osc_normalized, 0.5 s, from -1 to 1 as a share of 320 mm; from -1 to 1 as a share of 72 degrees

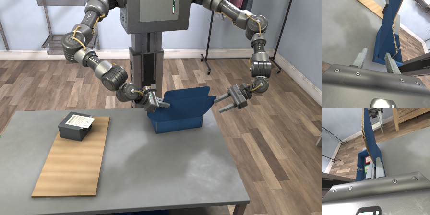R 558 -98 200, -8 87 -48, 97 -5 -25, 2. L 584 164 161, -17 -86 -48, -97 5 25, 52. Base. Camera 1484 -459 876, -77 28 -57, 32 95 4

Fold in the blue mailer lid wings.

[0.000, 0.000, 0.000, -0.002, 0.003, 0.000, 0.99, -0.094, -0.157, 0.023, -0.001, 0.004, 0.002, 0.05, 0.000, 0.000, 0.000]
